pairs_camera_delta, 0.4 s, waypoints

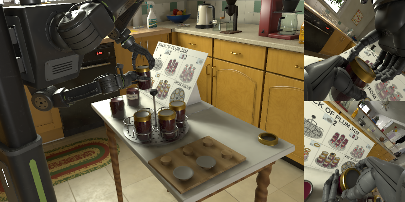R -40 -152 1177, 8 92 38, 100 -9 3, 60, tips 15 3 105, 18 75 105, 4 76 105, -10 72 102, -23 71 92. L -27 -114 1193, 97 -1 24, 22 35 -91, 62, tips 12 -2 105, 17 -81 107, 2 -72 106, -11 -74 103, -24 -76 91. Base. Camera 532, -7 -92 -39

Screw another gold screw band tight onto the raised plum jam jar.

R: position x=-1 y=+0 z=+0 rotation rx=-0.1 ry=-7.3 rz=-2.9 grip=+4 thumb thumb_x=+0 thumb_y=-1 thumb_z=+0 index index_x=+0 index_y=+3 index_z=+0 middle middle_x=+0 middle_y=+3 middle_z=+0 ring ring_x=+0 ring_y=+2 ring_z=+0 little little_x=+0 little_y=+2 little_z=+0 | L: position x=+0 y=-1 z=+0 rotation rx=-0.3 ry=+0.1 rz=+0.1 grip=-15 thumb thumb_x=+4 thumb_y=-42 thumb_z=-6 index index_x=+0 index_y=+15 index_z=+2 middle middle_x=+1 middle_y=+13 middle_z=-3 ring ring_x=+0 ring_y=+6 ring_z=+0 little little_x=+1 little_y=+3 little_z=+1 | base forward=+0 left=+0 turn_left=+0.0
